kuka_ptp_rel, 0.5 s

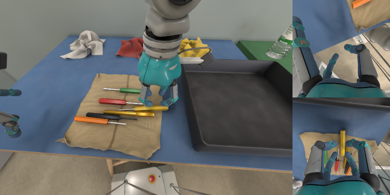R joints 74 30 -90 111 71 -75 -29, 324 -63 53, -1 0 -100, -62 79 0, 31, tips 0 -22 123, 23 0 123, 0 22 123, -22 0 123. L joints 57 65 -82 141 -118 78 8, 259 238 78, 0 -1 -100, 13 -99 0, 24, tips 0 19 123, 96 0 108, 0 -19 124, -96 0 109. Torso joints 491. Base. Head -9 52. Camera 151 -11 278, 61 -9 -79, -15 -99 0

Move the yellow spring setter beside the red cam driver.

R: PTP_REL {A1 -0.45, A2 0.59, A3 -0.40, A4 0.42, A5 -0.56, A6 0.36, A7 -0.32}
R: GRIP(23.9)
R: SET_thumb({thumb_x 0.0, thumb_y 4.0, thumb_z -1.5})
R: SET_index({index_x -5.1, index_y 0.0, index_z -2.0})
R: SET_middle({middle_x 0.0, middle_y -6.6, middle_z -2.0})
R: SET_ring({ring_x 5.6, ring_y 0.0, ring_z -2.0})
L: GRIP(24.3)
